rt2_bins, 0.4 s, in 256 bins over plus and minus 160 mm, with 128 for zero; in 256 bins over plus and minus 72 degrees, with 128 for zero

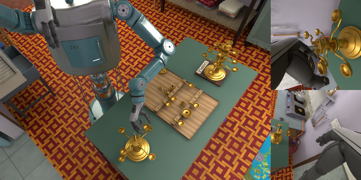R 287 -30 1455, 0 0 -100, 100 0 0, 96, tips 15 -12 123, 21 106 124, 4 106 125. L 534 255 1007, 49 46 -74, -67 74 2, 38, tips 15 -10 124, 15 -82 126, 7 -44 70. Base. Camera 909 209 1939, -54 3 -84, 15 99 -7

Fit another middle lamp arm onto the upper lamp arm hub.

0 128 128 128 128 128 128 0 128 128 128 128 128 128 128 128 128 124 127 136 128 128 129 158 128 128 128 128 128 128 128 128 129 128 128 128
